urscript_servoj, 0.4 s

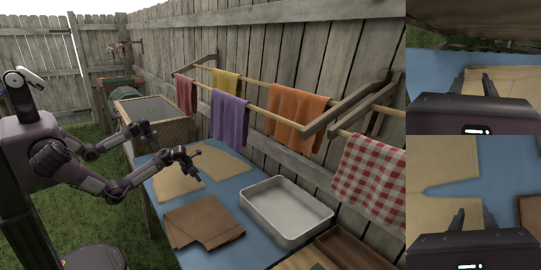R joints 32 1 2 78 34 -82 -25, 673 -306 64, 45 -9 -89, -21 -98 0, 40. L joints 35 -5 -4 74 -1 -95 85, 659 153 60, 25 -6 -97, 95 -20 26, 40. Torso joints 694. Base. Camera 75 -1077 811, 58 69 -44, 76 -64 -1
servoj([0.5597, 0.0149, 0.0385, 1.3633, 0.5957, -1.4257, -0.4444]) # right
rq_move(161) # right
servoj([0.6129, -0.0847, -0.0670, 1.2973, -0.0131, -1.6502, 1.4774]) # left
rq_move(162) # left
set_torso([0.694])
set_base([0.000, 0.000, 0.0000])

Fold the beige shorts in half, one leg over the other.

set_base([0.066, -0.015, 0.0002])
